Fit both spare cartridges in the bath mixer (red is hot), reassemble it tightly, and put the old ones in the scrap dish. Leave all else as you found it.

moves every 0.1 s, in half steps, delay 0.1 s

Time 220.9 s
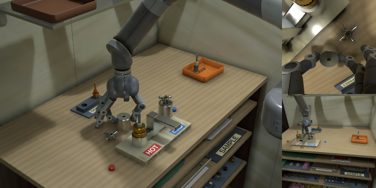C530 R487701555500600500401500488049t500463675i530595676m500535678r470595676e540559515

Rt500496500m500503500
hold
R500498500500502500500i500509496m500503500r500508496
R502482498500514500500i500517491r500519490
R503460493500528500500i500521487r500520488
R508436483500552500500i500518487r500517488
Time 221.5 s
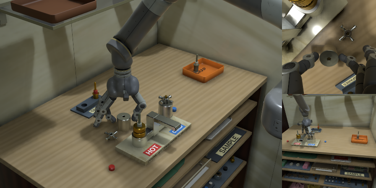C530 R487700555500600500400500493056t500459675i530603673m500538678r470603672e540558514

R512420472500572500500t500504500i500515488m500496500r500514489
R517420463500582500500i500508493m500494499r500508493
R520428457500584500500t500515497i500499501m500476494r500499501e497428434
R523436450498584498500t500503500i500502499m500495500r500501499e496436430
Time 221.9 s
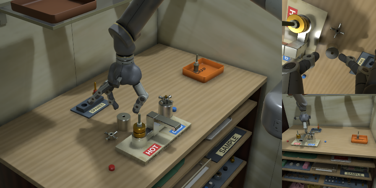C530 R489684550499600500409499541051t500461675i530623659m500536678r470623658e541542506

R525442446498584498500t500499501m500504502r500503498
R528448441500584498500m500511503
R529456435500584500500
R529472433500574500500i500501499
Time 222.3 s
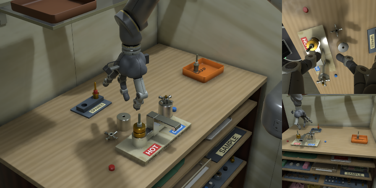C530 R495671538500600500453500588044t500465676i530624658m500532678r470625657e541528490

R529492437498560498500
R518510459498542498500
R508520483500524498500
R503514495500510498500
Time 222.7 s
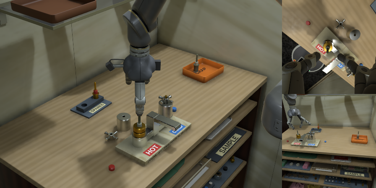C530 R501668525499600500498500600047t500464676i530625657m500534678r470625657e542522478

hold
hold
hold
R498518500
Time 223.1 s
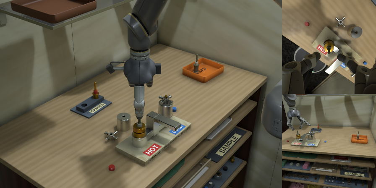C530 R501670525500600500502500600047t500464676i530625657m500534678r470625657e541523478

R498538500
R500556500
R500562500
R500558500
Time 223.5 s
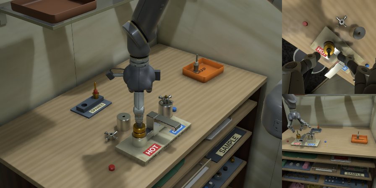C530 R501677525501600500502500600047t500464676i530625657m500534678r470625657e538528480

R500546500
R500528500500500502500
R500514500t500504500m500496500
R500506500t500505500
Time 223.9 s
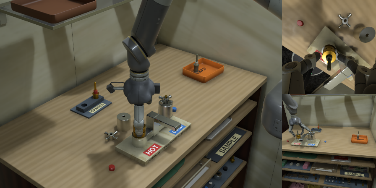C530 R501688525500600500502500600047t500464676i530625657m500534678r470625657e534535483

R500504500t500505500m500495500
Rt500505500m500496500
Rt500501500m500496500
Rt500513496i500497503m500481494r500498502
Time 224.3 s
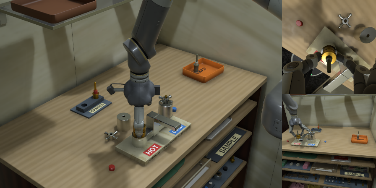C530 R501689525500600500502500600038t500469676i530625657m500530678r470625657e534535484

Rt500525490i500493506m500463484r500494505
R500500500500492500500t500534485i500493506m500453475r500492507
R502498500500456500500i500492506m500453475r500492506
R502498500500416500500t500535484i500492506m500451473r500492506
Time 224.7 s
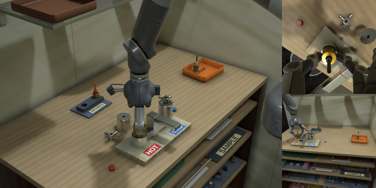C530 R501689525500600500495500600033t500471675i530619662m500527677r470619662e534535484

R500498502500398500500t500534485i500492506r500492506
R500498502500396500500t500532487i500492505m500453476r500492505
R500498502500398500500t500527490i500492505m500460482r500492505
R500498502500396500500t500521493i500492505m500468487r500492505
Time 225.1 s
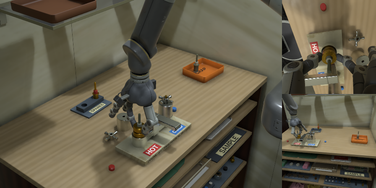C530 R501689525500600500428500569033t500471675i530608669m500527677r470609669e538534492

R500498502500396498500t500517495i500492505m500474491r500492505
R500498502500396498500t500515495i500493504m500477492r500493504
R500498502498396500500t500514496i500496502m500480493r500497502
R500498502498398500500t500513496m500482494r500499500
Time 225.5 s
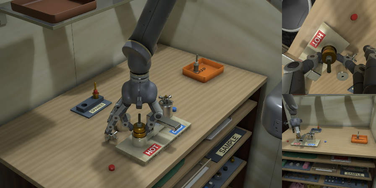C530 R501689525500600500401500486034t500470675i530599675m500527677r470600675e545533503

R500498500500398500500t500512497i500499500m500483495
R500498500502396500500t500511497i500498500m500483495
R500500500500396500500i500498501r500498501
R500500500500396498500i500497501m500484495r500496501
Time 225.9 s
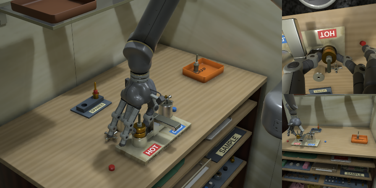C530 R501689525500600500433500426034t500470676i530597675m500528678r470599674e548534508

R500500500500398500500t500511497
R500500500500398500500t500508498m500488497r500499500e520508525
R500500500500396500500t500503499i500501500m500496499r500502500
R500500500500410500500t500499500i500502499m500501500r500503499
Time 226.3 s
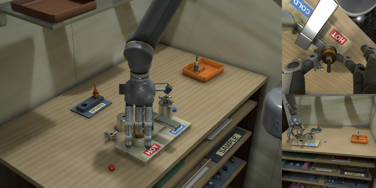C530 R501688525500600500506500400035t500470676i530595676m500528678r470596675e553536515

R500500500500486500500t500498500m500502500
R500500500500564500500t500497500m500503500
R500500498500598500500t500497500i500501500m500503500
R500500500500606500500t500497500
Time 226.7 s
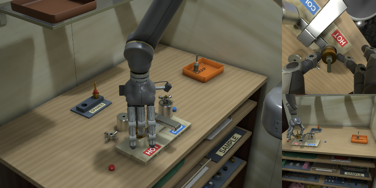C530 R501688525500600500500500400041t500467676i530596675m500531678r470598675e554536516

R500500502500606500500i500511495r500510495
R500498500500604500500i500517490r500516491
R500498498500604500500t500499500i500516490r500516490
R500500500500604500500i500512491r500513491
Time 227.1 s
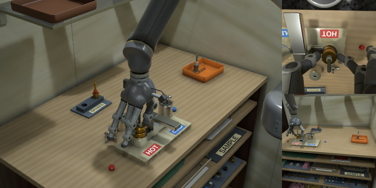C530 R501688525500600500428500431044t500465676i530609669m500533678r470610668e549534509

R500500500500602500500i500511491r500510492
R500500500500602500500i500509493r500508493
R502500500500604500500i500506495r500505495
R500500500500604500500i500503497r500503497
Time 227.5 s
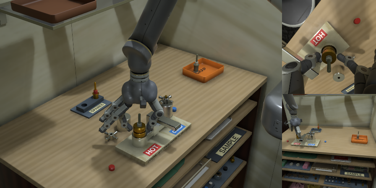C530 R501689525500600500400500503045t500465676i530623659m500533678r470622659e544533502

R500500500500602500500
R500500500500602500500
R500500500500602500500e474504457
R500500500500604500500t500504500m500496500
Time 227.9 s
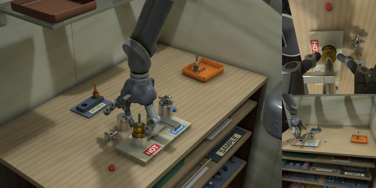C530 R501688525500600500432500574045t500465676i530624657m500533678r470624657e540534494

R500500498500604500500t500505500m500495500
R502500500500596500500t500505500
R500498500500558500500t500504499i500499501m500494499r500500501
Rt500513496i500496504m500480493r500495504
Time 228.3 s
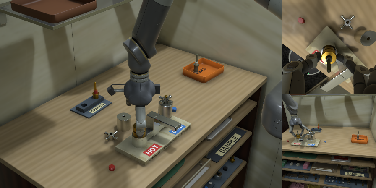C530 R501688525500600500502500600037t500468676i530624657m500529678r470624657e534535484

R500500500t500521493i500493506m500468487r500493506
Rt500519493i500492506m500470488r500492506
R500498500500492500500t500518495i500492506m500474491r500492506
R500498500500456500500t500516495i500492506m500476492r500492506
